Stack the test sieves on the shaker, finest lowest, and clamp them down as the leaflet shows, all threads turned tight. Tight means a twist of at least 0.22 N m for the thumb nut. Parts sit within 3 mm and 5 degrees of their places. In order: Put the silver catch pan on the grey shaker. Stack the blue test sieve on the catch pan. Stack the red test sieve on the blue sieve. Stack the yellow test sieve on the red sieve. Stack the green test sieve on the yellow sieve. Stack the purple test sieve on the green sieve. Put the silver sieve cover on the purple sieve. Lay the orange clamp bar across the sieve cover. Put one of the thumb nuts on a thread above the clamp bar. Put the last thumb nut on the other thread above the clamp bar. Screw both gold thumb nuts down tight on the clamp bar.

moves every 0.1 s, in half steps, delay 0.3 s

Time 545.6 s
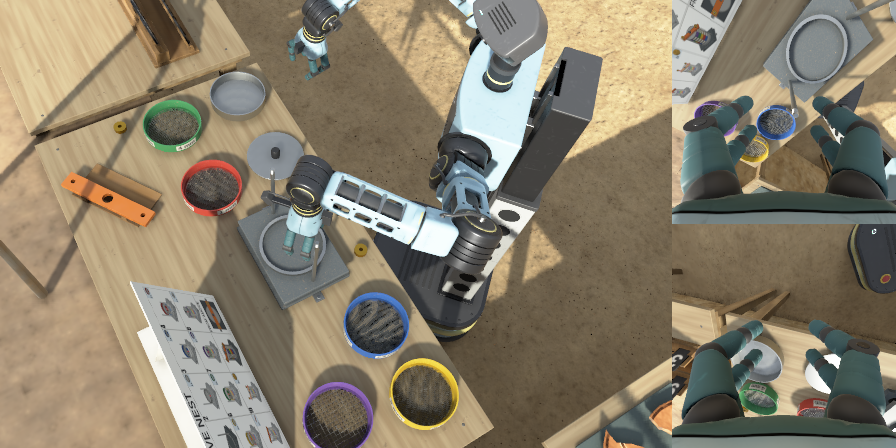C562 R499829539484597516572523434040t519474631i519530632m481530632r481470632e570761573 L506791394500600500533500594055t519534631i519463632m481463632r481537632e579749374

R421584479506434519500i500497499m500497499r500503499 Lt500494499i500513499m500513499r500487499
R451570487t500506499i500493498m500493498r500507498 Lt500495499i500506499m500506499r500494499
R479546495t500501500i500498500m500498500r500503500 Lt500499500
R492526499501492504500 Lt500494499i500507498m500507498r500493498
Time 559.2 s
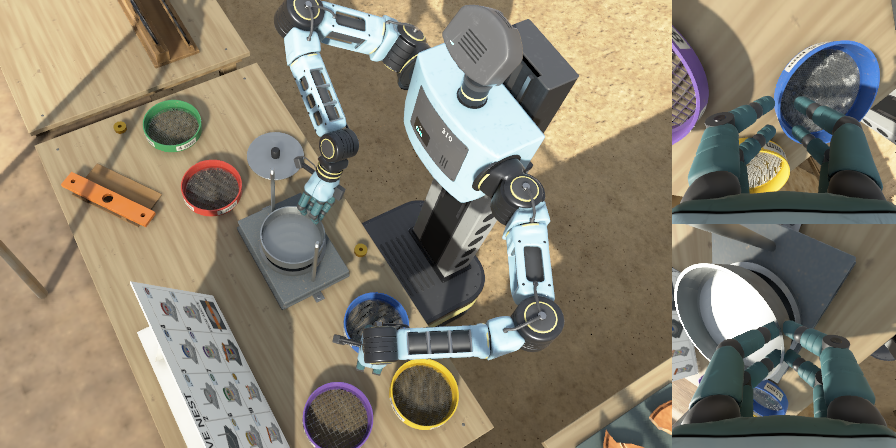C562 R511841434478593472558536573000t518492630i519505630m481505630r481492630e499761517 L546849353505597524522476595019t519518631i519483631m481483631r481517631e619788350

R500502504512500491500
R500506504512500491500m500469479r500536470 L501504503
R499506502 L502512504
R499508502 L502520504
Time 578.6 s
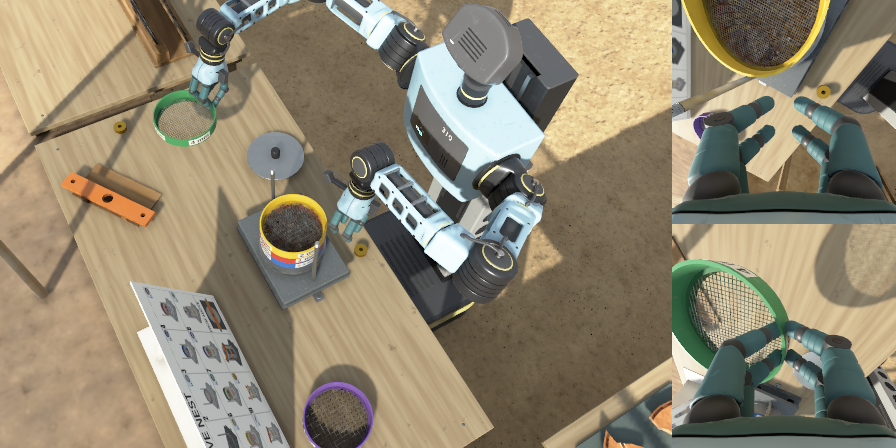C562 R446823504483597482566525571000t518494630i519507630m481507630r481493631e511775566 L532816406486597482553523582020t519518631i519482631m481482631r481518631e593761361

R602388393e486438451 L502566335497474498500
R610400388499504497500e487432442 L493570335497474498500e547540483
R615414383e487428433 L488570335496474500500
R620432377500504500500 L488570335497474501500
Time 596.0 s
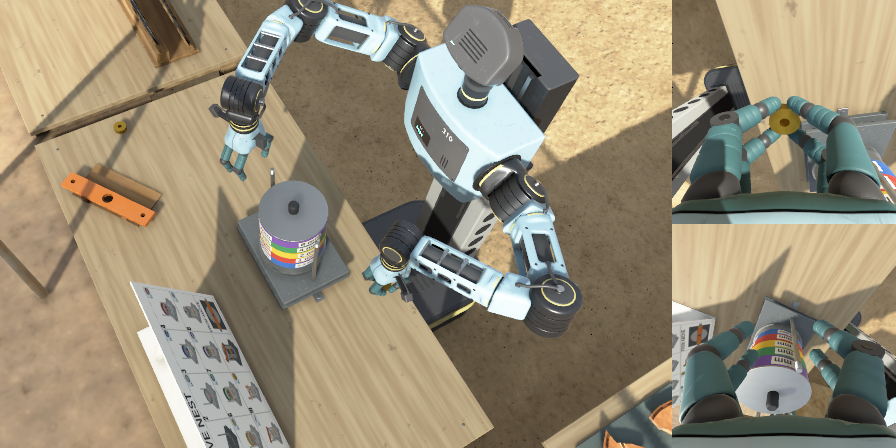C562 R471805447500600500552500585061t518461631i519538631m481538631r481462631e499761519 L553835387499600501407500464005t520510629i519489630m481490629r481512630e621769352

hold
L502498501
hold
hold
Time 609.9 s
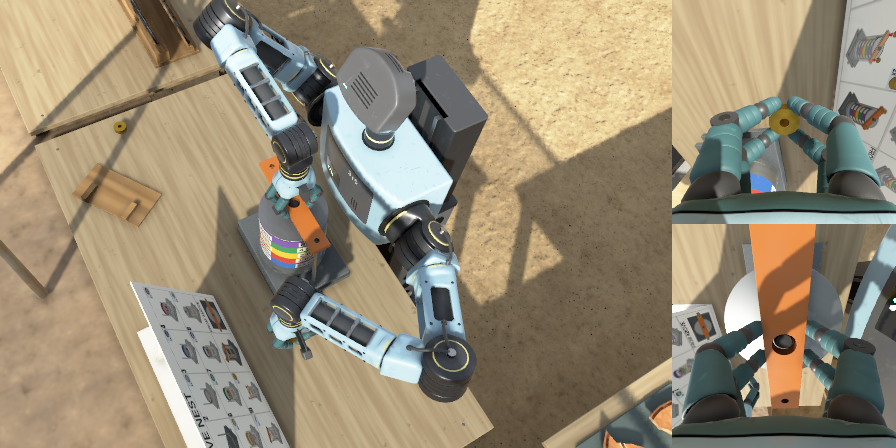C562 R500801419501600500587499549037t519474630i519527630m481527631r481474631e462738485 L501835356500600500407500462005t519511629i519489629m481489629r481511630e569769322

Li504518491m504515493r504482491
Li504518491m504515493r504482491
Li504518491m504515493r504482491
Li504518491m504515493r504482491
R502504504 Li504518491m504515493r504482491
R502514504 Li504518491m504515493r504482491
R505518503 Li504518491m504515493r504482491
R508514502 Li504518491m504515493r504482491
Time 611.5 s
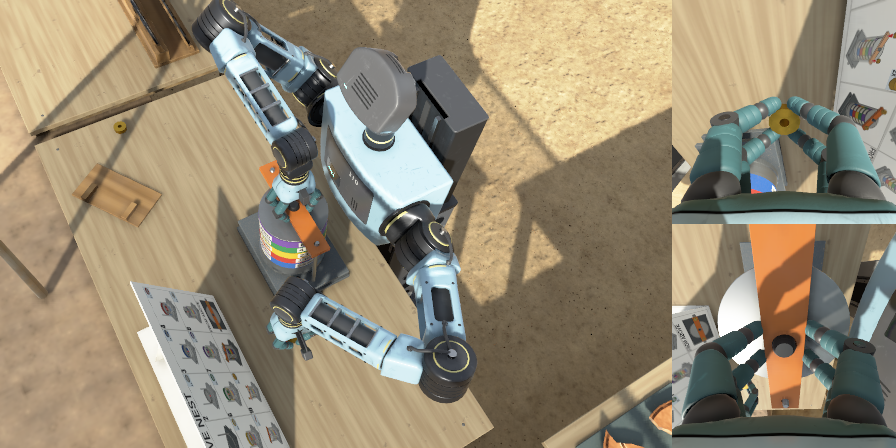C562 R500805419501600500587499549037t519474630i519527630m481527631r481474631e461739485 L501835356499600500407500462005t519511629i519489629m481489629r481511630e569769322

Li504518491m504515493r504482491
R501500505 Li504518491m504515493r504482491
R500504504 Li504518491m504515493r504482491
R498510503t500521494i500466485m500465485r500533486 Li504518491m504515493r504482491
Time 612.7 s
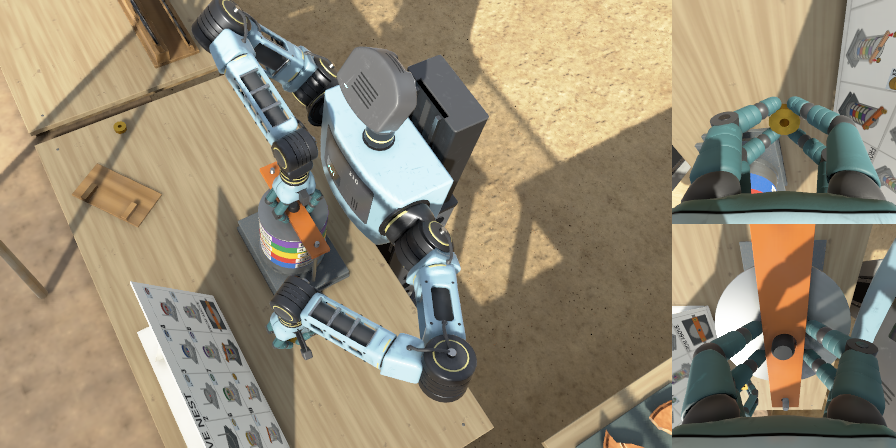C562 R500806419500600500587500549044t519471630i519530630m481530631r481471630e461739485 L501835356500600500407500462005t519511629i519489629m481489629r481511630e569769322

R501502503i500504500m500505500r500493500 Li504518491m504515493r504482491
R501476503502498501500t500497500i500503500r500495500 Li504518491m504515493r504482491
R497438505502492501500t500501500i500498500m500498500r500502500 Li504518491m504515493r504482491
R469420526500476500500t500512499i500482498m500482498r500519498 Li504518491m504515493r504482491
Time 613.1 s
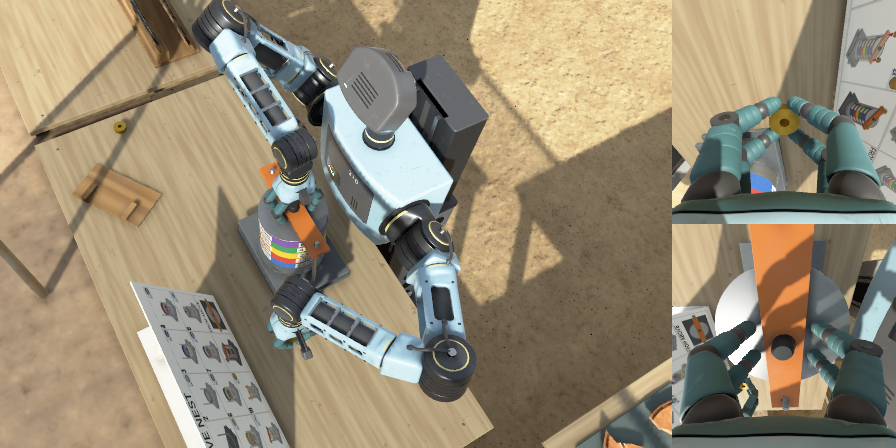C562 R500806420500600500587500549059t519462631i519537631m481537631r481463631e461739485 L501835356500600500407500462005t519511629i519489629m481489629r481511630e569769322

R430430557500458500500t500523496i500467492m500466492r500535492e475524580 Li504518491m504515493r504482491
R394456584500444500500t500505500i500496500m500496500r500504500e458550610 Li504518491m504515493r504482491
R372478599500436500500t500503501i500500501m500500501r500500501e456570625 Li504518491m504515493r504482491
R361492605502434501500t500499502i500507503r500493503e464582627 Li504518491m504515493r504482491
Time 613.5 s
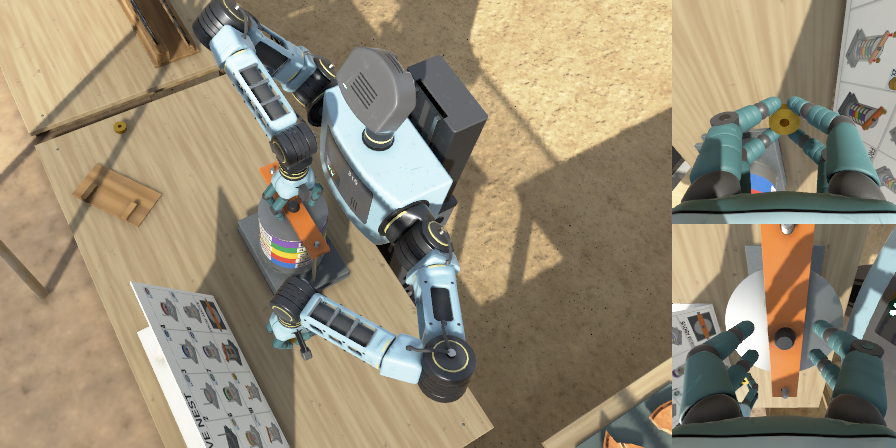C562 R497797421500600500584500555047t519468631i519530631m481530631r481469631e460740490 L501835356500600500407500462005t519511629i519489629m481489629r481511630e569769322

R359500608502432501500e478586623 Li504518491m504515493r504482491
R359502608501432503500e491586617 Li504518491m505515493r504482491
R361504609501430503500e503582608 Li504518491m505515493r504482491
R361512609502432504500e512580597 Li504518491m505515493r504482491
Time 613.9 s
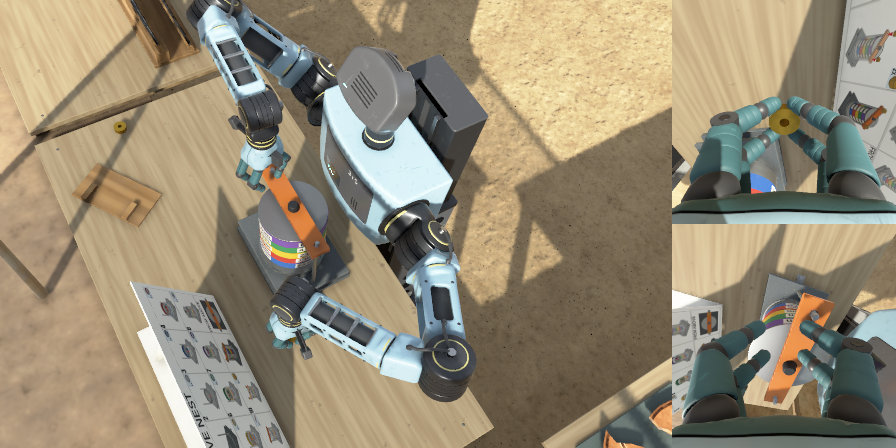C562 R477793435501600500561500579034t519475631i519524631m481524631r481476630e454752510 L500835356500600500407500462005t519511629i519489629m481489629r481511630e569770322

R359522608502432504500e518574584 Li504518491m505515493r504482491
R362536608502432504500e523570576 Li504518490m505515492r505482491
R364548604502430504500 Li504518490m505515492r505482491
R370564603503430502500 Li504518491m505515493r505482491
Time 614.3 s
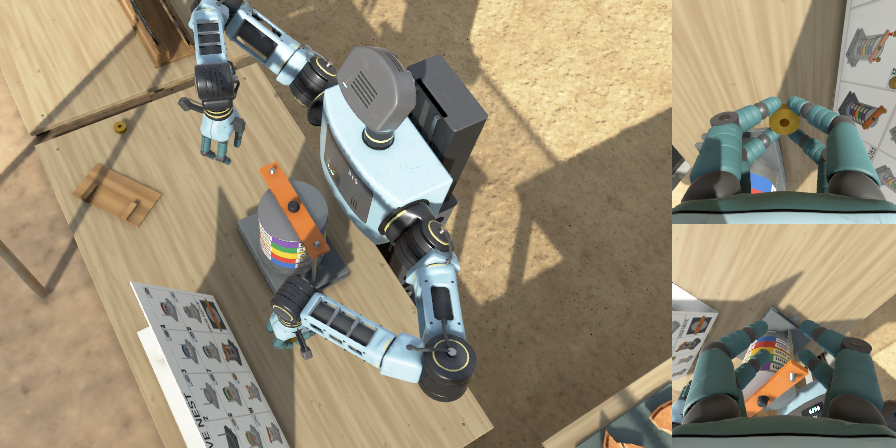C562 R455794452500600499527501596033t519476631i519524631m481525631r481476631e455765527 L500835356500600500407500462005t519511629i519489629m481489629r481511630e569769322

R374576599502430501500 Li504518491m505515493r505482491
R379590594501432503500 Li505518491m505515493r505482491
R383598592501432503500 Li505518491m505515493r505482491
R386604591502432504500 Li505518491m505515493r505482491
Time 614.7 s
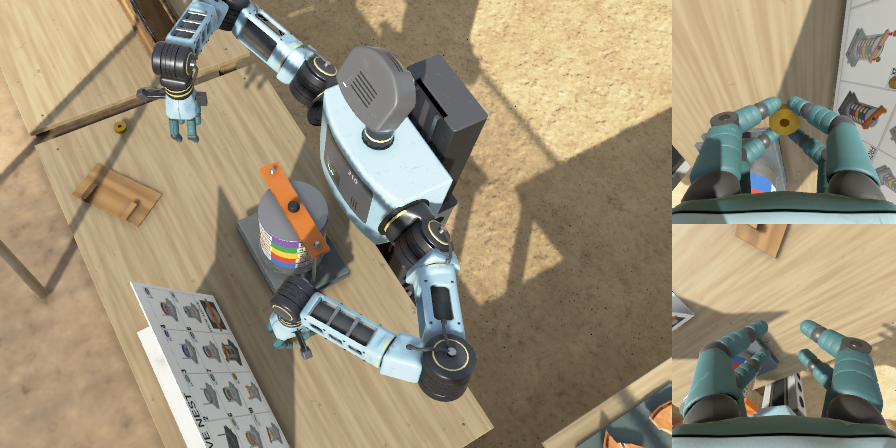C562 R433802468501600499490501599032t519476631i519524631m481525631r481476631e458775536 L500835356500600500407500462005t519511629i519489629m481489629r481511630e569769322

R388606590502430504500 Li505518491m505515493r505482491
R389608589500430504500 Li505518491m505515493r505482491
R387606588500430504500 Li505518491m505515493r505482491
R387606588500432504500 Li505518491m505515493r505482491
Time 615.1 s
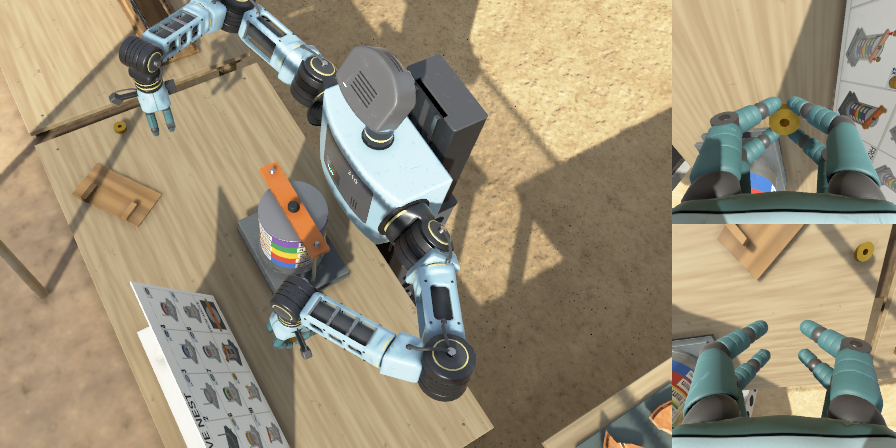C562 R415817482501600499455501589032t519476631i519524631m481525631r481476631e461781540 L500835356500600500407500462005t519511629i519489629m481489629r481511630e569769322

R387606588501432503500e472510468 Li505518491m505515493r505482491
R394608584502434504500e466510460 Li505518491m505515493r505482491
R402606578501438505500 Li505518491m505515493r505482491
R427594559501452505500 Li505518491m505515493r505482491
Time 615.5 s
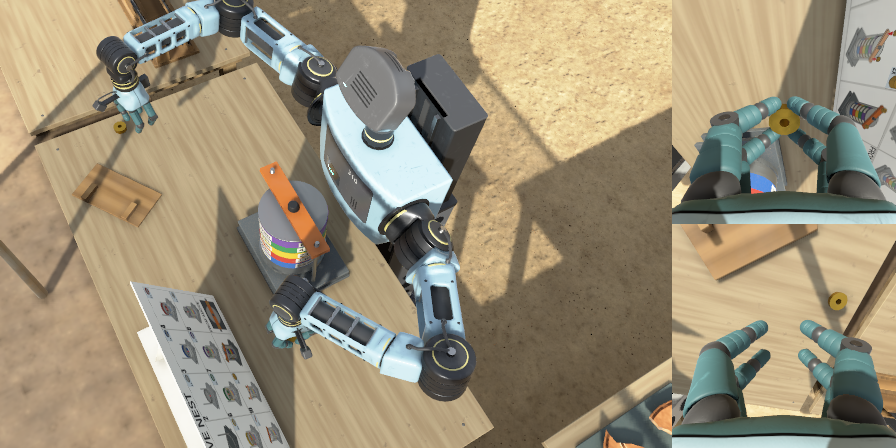C562 R396834495501600499425502566032t519476631i519524631m481525631r481476631e459783538 L500835356500600500407500462005t519511629i519489629m481489629r481511630e569769322

R458576538 Li505518491m505515493r505482491
R480550519 Li505518491m505515493r505482491
R493526508501494503500 Li505518491m505515493r505482491
Li505518491m505515493r505482491
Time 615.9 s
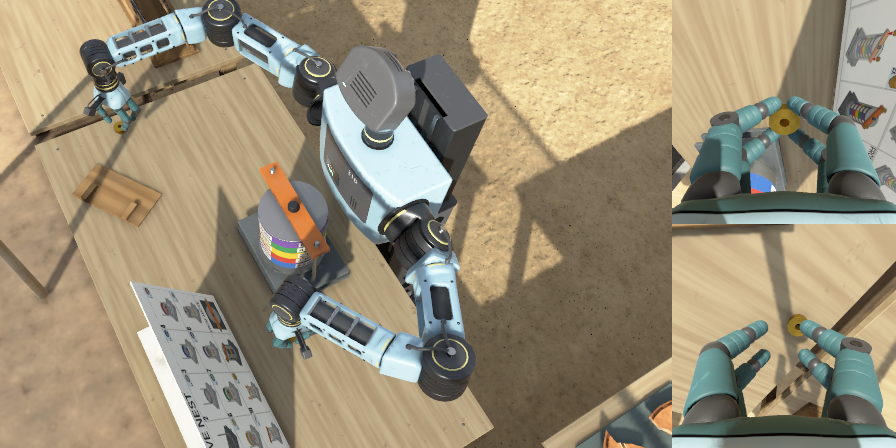C562 R382850506502600499408502540032t519476631i519524631m481525631r481476631e453786531 L500835356500600500407500462005t519511629i519489629m481489629r481511630e569769322

Li505518491m505515493r505482491
R503500499 Li505518491m505515493r505482491
Li505518491m505515493r505482491
Li505518491m505515493r505482491
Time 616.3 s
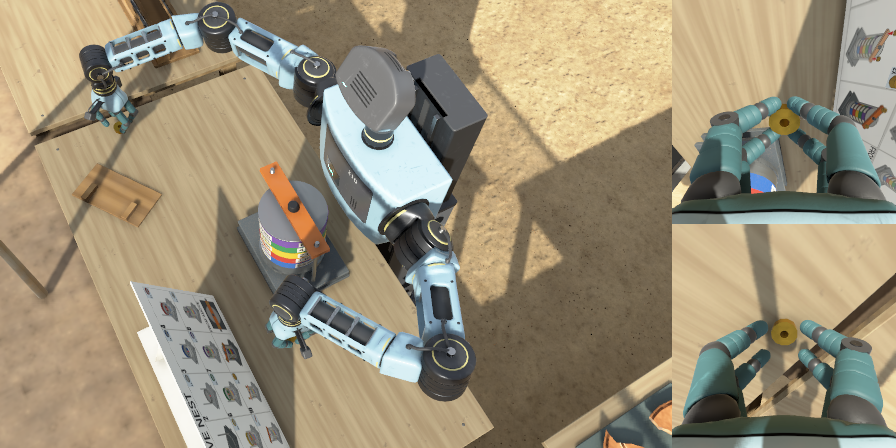C562 R380855508501600499407501536032t519476631i519524631m481525631r481476631e452787530 L500835356500600500407500462005t519511629i519489629m481489629r481511630e569769322

R503502499502500501500 Li505518491m505515493r505482491
R502506497 Li505518491m505515493r505482491
R502512497 Li505518491m505515493r505482491
R501518498 Li505518491m505515493r505482491
R503520499 Li505518491m505515493r505482491
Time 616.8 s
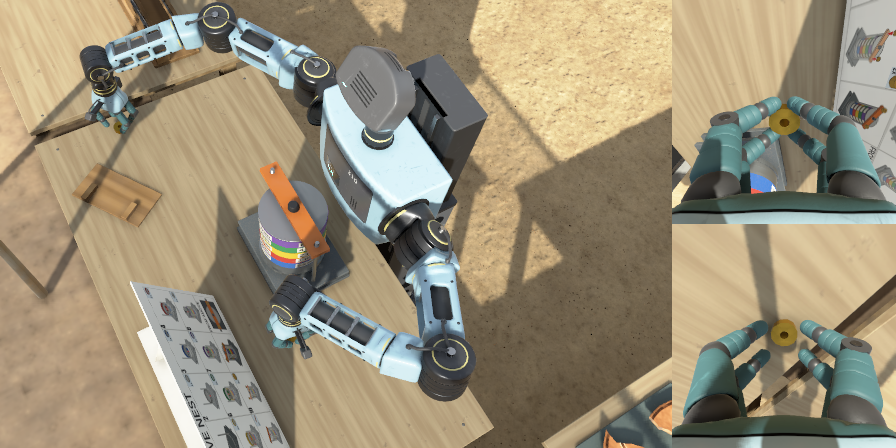C562 R380855507500600500407500536032t519476631i519524631m481525631r481476631e452787530 L500835356500600500407500462005t519511629i519489629m481489629r481511630e569769322

R502522501 Li505518491m505515493r505482491
R503518499 Li505518491m505515493r505482491
R503514499t500502500i500498500m500498500r500502500 Li505518491m505515493r505482491
R503510499t500512500i500488500m500489500r500511500 Li505518491m505515493r505482491
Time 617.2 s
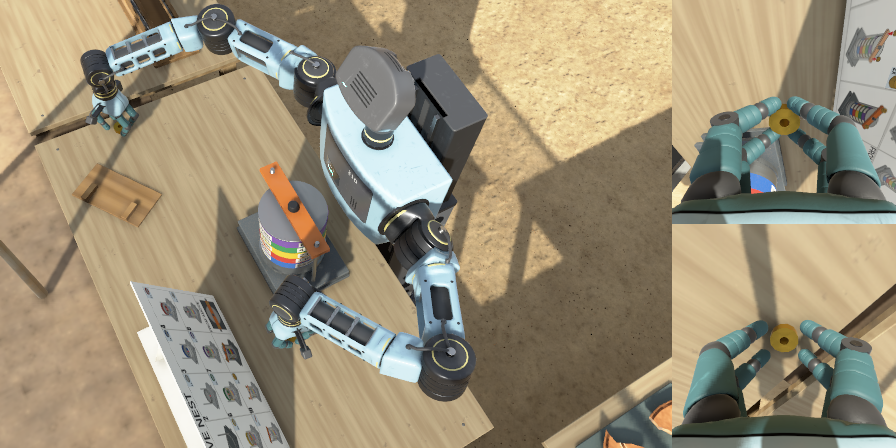C562 R380858507500600500407500536032t519476631i519524631m481525631r481476631e452788529 L500835356500600500407500462005t519511629i519489629m481489629r481511630e569769322

Rm500489500r500511500 Li505518491m505515493r505482491
R502504501t500505500i500492500m500492500r500508500 Li505518491m505515493r505482491
Rt500503498i500494498m500494498r500506498 Li505518491m505515493r505482491
R503500499t500507497i500489495m500488495r500512495 Li505518491m505515493r505482491
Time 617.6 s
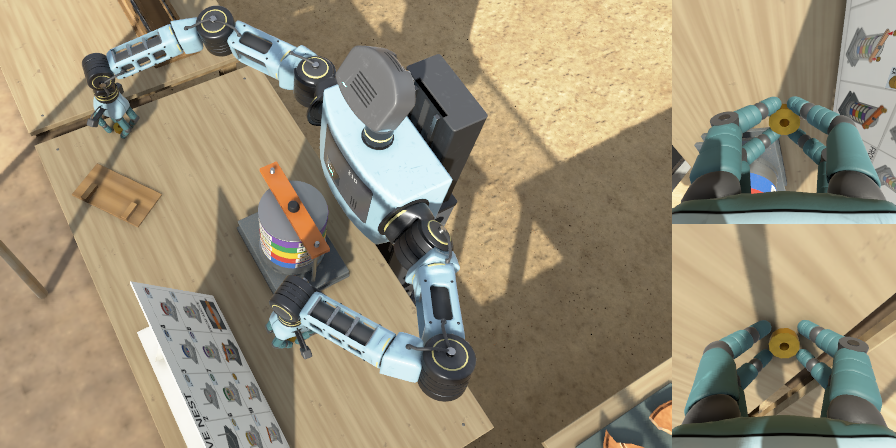C562 R380861507500600500407500536016t519485631i519517631m481518631r481483631e452789529 L500835356500600500407500462005t519511629i519489629m481489629r481511630e569769322

Rt500509496i500487494m500486494r500514494 Li505518491m505515493r505482491
Rt500509497i500486494m500485494r500515494 Li505518491m505515493r505482491
Rr500515494 Li505518491m505515493r505482491
Li505518491m505515493r505482491
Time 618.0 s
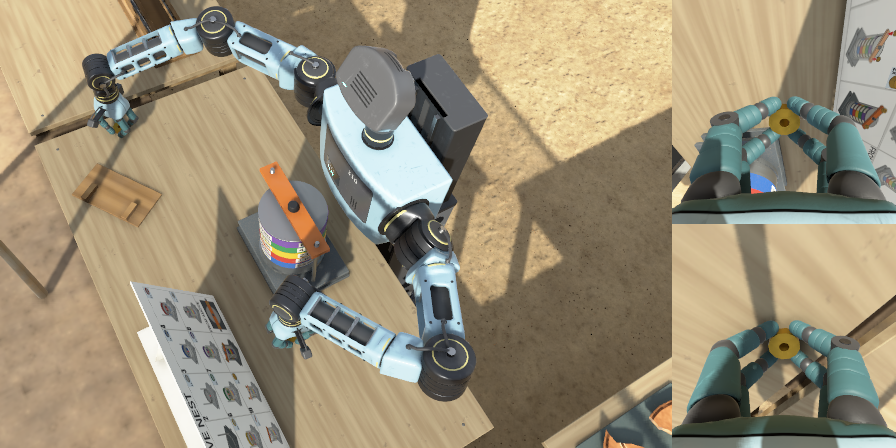C562 R380861507500600500407500536008t519489630i519512630m481513630r481487630e452789529 L500835356500600500407500462005t519511629i519489629m481489629r481511630e569769322

Ri500487495m500488495 Li505518491m505515493r505482491
R503496499 Li505518491m505515493r505482491
R504494498 Li505518491m505515493r505482491
Li505518491m505515493r505482491
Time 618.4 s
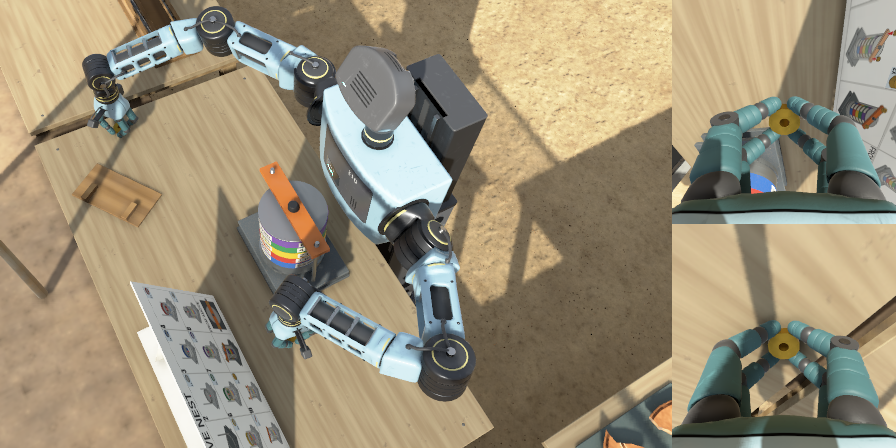C562 R380861507500600500407500536006t519489630i519512629m481512629r481488630e452789529 L500835356500600500407500462005t519511629i519489629m481489629r481511630e569769322

Li505518491m505515493r505482491
Li505518491m505515493r505482491
Li505518491m505515493r505482491
Li505518491m505515493r505482491
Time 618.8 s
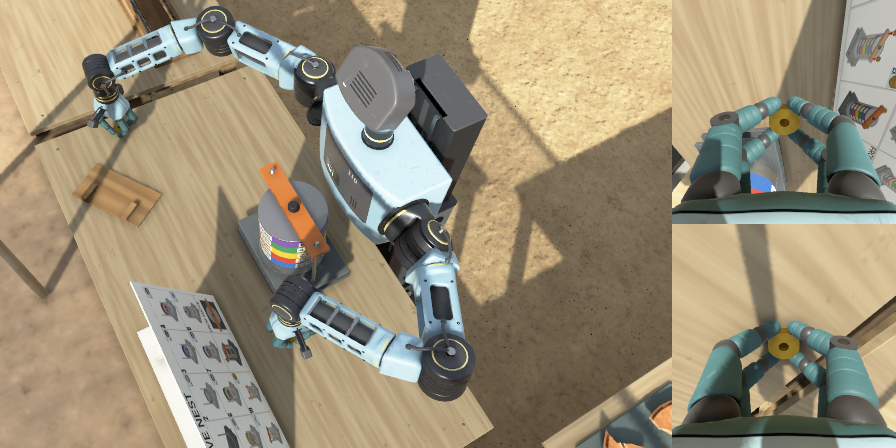C562 R380861507500600500407500536006t519489630i519511630m481512629r481488630e452789529 L500835356500600500407500462005t519511629i519489629m481489629r481511630e569769322

Li505518491m505515493r505482491
R505488499502496501500 L502492504500496500500i505518491m505515493r505482491
R510454494502484501500 L504464516500482500500i505518491m505515493r505482491
R521414487499470502500 L505430531500466500500i505518491m505515493r505482491
R547384470499450502500 L508394546500450500500i505518491m505515493r505482491
R576370451500434500500t499509496i500485493m500486494r500516493 L510372554500438500500i505518491m505515493r505482491
R595366439500422500500t499510496i500483492m500484493r500518492 L511360562500430500500i505518491m505515493r505482491e486430529
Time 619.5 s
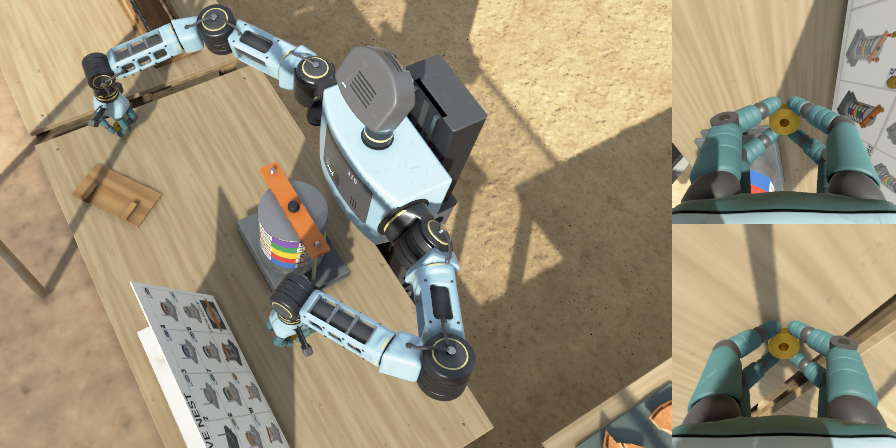C562 R381855506500600501405499530006t519489630i519511630m481512629r481488630e453787531 L500830358500600500411500455005t519511629i519489629m481489629r481511630e568768323

R603364432501418498500t499511495i500481491m500483492r500519491 L512356564501428498500i505518491m505515493r505482491e485422535
R606366432501416498500t499511495m501482492 L513358570501426498500i505518491m505515493r505482491e482418543
R607366430501416498500 L514366580501426498500i505518491m505515493r505482491e481416549
R609366431501416498500 L516390601501426498500i505518491m505515493r505482491e476414558
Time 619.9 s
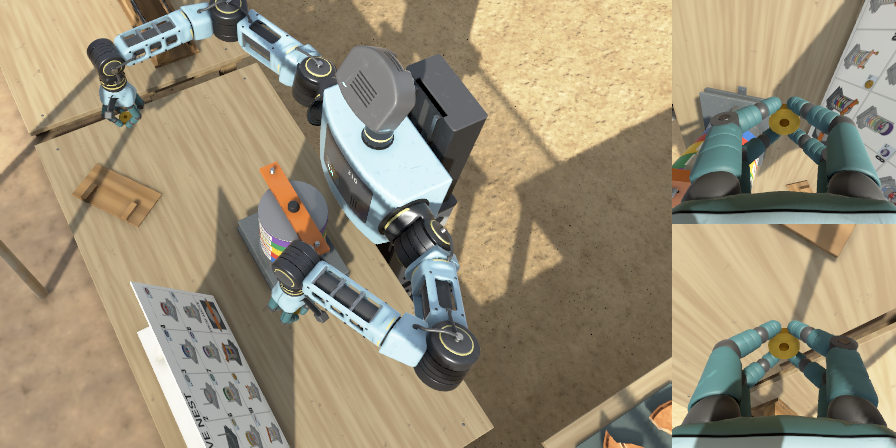C562 R394835497498600500400498492005t519490629i519511630m481512629r481489630e459783539 L502810367499600499432499427005t519511629i519489629m481489629r481511630e567758326

R610366429499416497500 L518424621503430499500t498490495i505518491m505515493r505482491
R612370428499416497500e494462487 L518470626502436501500i505518491m505515493r505482491
R616378426501416498500 L518508614502448501500i505518491m505515493r505482492
R625390419501416498500 L513530579503466499500i505518491m505515493r505482491
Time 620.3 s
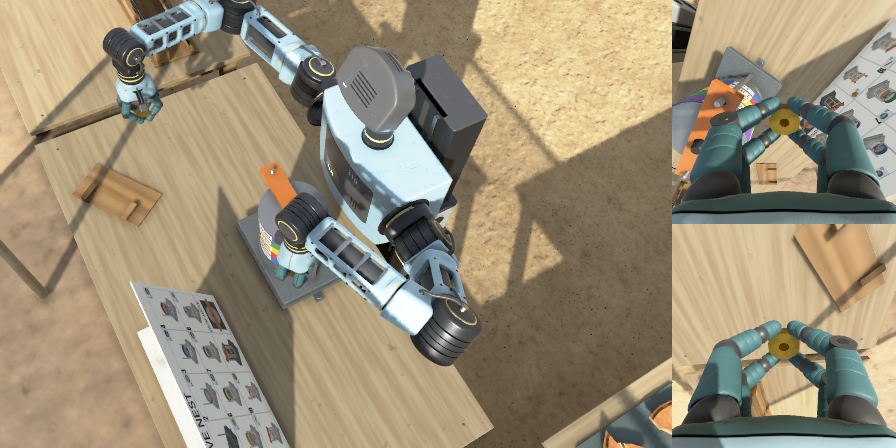C562 R410814486498600500414498449005t519490629i519511630m481511630r481489630e461780540 L503791382500600499466499406005t519511629i519489629m481489629r481511630e563744335

R631404412501416498500 L509536544503482499500i505518491m505515493r505482491
R639424407501416498500 L505526519t498491496i505518491m505515493r505482491
R646442402502416497500 Li505518491m505515493r505482491
R652462400502416497500e472450440 L503506502i505518491m505515493r505482491
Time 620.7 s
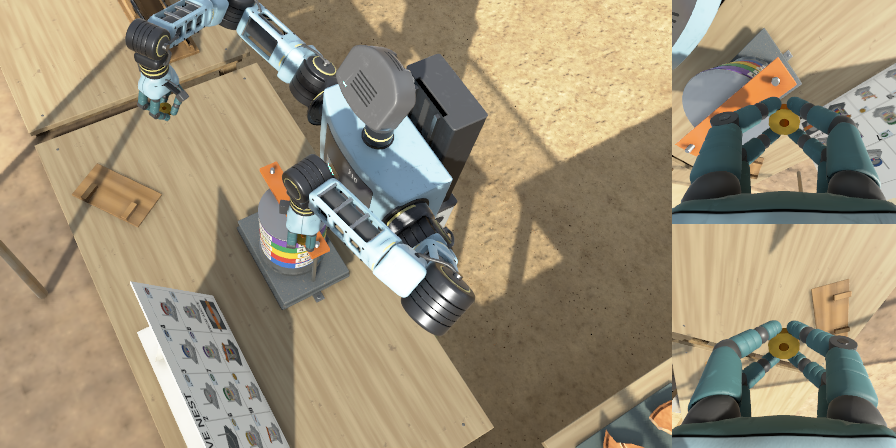C562 R428796474498600499445498416005t519490629i519511630m481511630r481489630e459774537 L505794397500600499488499401005t519510629i519489629m481489629r481511630e559737342

R654478400499416497500e474446430 Li505517491m505515493r505482491
R656490401499416497500e470450416 L503500499i505517491m505515493r505482491
R655498402499418497500e463462396 Li505518491m505515493r505482491
R649510405500422496500e458476379 Li505518491m505515493r505482491
